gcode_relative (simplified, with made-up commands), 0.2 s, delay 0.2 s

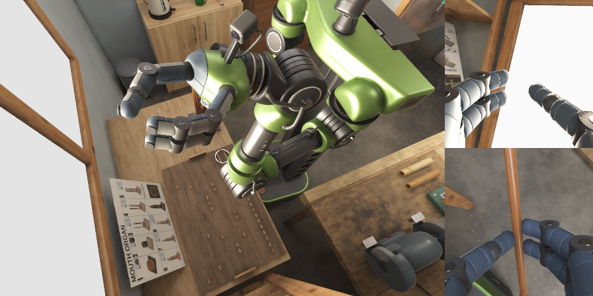R 248 -510 723, 12 -37 -92, -62 -75 22, 4, tips 0 -11 145, 12 10 146, -12 9 147. L 594 365 1732, 76 56 33, 54 -83 15, 18, tips 0 18 146, 12 -17 146, -12 -17 147. Base. Camera 559 502 1911, -12 -43 -90, -96 28 0

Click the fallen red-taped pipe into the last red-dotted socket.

T1 G91 G1 X0.0 Y0.8 Z3.6 A0.0 B0.0 C0.0 S0.0
T2 G91 G1 X0.4 Y0.2 Z3.9 A0.0 B0.0 C0.0 S18.5
